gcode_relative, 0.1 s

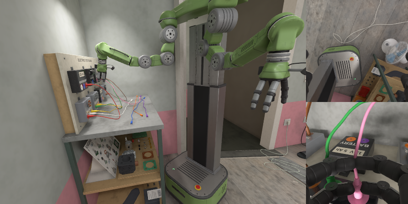R 513 -523 1080, 3 -41 -91, 49 80 -35, 0, tips 18 -7 130, 18 4 130, -18 11 130, -18 -10 129. L 239 478 1020, 0 -1 -100, 99 -14 0, 126, tips 18 74 147, 18 -74 147, -18 -74 147, -18 74 147. Base. Camera 876 598 1199, -58 -76 -28, -78 62 -7

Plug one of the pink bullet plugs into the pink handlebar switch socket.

T1 G91 G1 X1.2 Y-0.5 Z1.1
T2 G91 G1 X-0.4 Y0.2 Z0.0
